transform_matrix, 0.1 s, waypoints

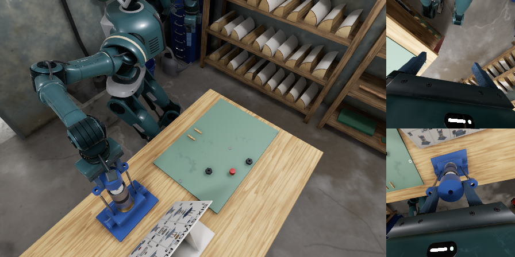R 165 -697 291, 0 0 -100, -49 -87 0, 59. L 272 97 273, 0 0 -100, 0 100 0, 110. Base. Camera 443 -971 937, -8 60 -79, 99 16 2
right matrix: 0.872 -0.490 -0.003 0.165 -0.490 -0.872 0.001 -0.697 -0.003 0.001 -1.000 0.291; gripper: 0.059
left matrix: -1.000 0.000 -0.001 0.272 0.000 1.000 0.001 0.097 0.001 0.001 -1.000 0.273; gripper: 0.110
base: 0.000 0.000 0.000

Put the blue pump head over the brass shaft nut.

right matrix: 0.872 -0.489 0.000 0.165 -0.489 -0.872 -0.002 -0.695 0.001 0.001 -1.000 0.263; gripper: 0.049
left matrix: -1.000 0.000 -0.001 0.271 0.000 1.000 0.000 0.098 0.001 0.000 -1.000 0.273
